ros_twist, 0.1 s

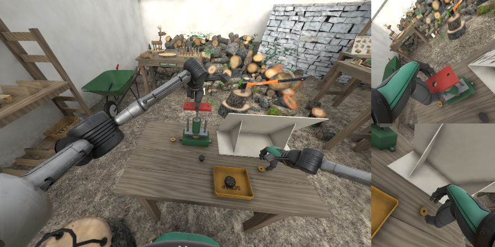R 449 -344 68, 0 0 -100, 100 -2 0, 42, tips 15 19 125, 24 75 125, 6 75 125, -10 40 67, -22 39 60. L 608 -4 275, -1 0 -100, -100 2 1, 47, tips 15 -17 125, 24 -79 125, 6 -79 125, -10 -42 56, -22 -42 51. Base. Head 5 40. Camera 102 7 609, 74 7 -67, 9 -100 0

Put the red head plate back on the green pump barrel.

right_twist: {linear: {x: -0.001, y: -0.005, z: -0.013}, angular: {x: 0.00, y: 0.00, z: 0.00}}
right_gripper: {position: 0.042}
right_thumb: {thumb_x: 0.000, thumb_y: 0.000, thumb_z: 0.000}
right_index: {index_x: 0.000, index_y: 0.000, index_z: 0.000}
right_middle: {middle_x: 0.000, middle_y: 0.000, middle_z: 0.000}
right_ring: {ring_x: 0.000, ring_y: 0.000, ring_z: 0.000}
right_little: {little_x: 0.000, little_y: 0.000, little_z: 0.000}
left_twist: {linear: {x: 0.010, y: -0.009, z: -0.010}, angular: {x: 0.00, y: 0.00, z: 0.00}}
left_gripper: {position: 0.033}
left_thumb: {thumb_x: 0.000, thumb_y: 0.000, thumb_z: 0.000}
left_index: {index_x: 0.000, index_y: 0.000, index_z: 0.000}
left_middle: {middle_x: 0.000, middle_y: 0.000, middle_z: 0.000}
left_ring: {ring_x: 0.000, ring_y: 0.000, ring_z: 0.000}
left_little: {little_x: 0.000, little_y: 0.000, little_z: 0.000}
cmd_vel: {linear: {x: 0.000, y: 0.000}, angular: {z: 0.00}}
head: {pan: 0.00, tilt: 0.00}
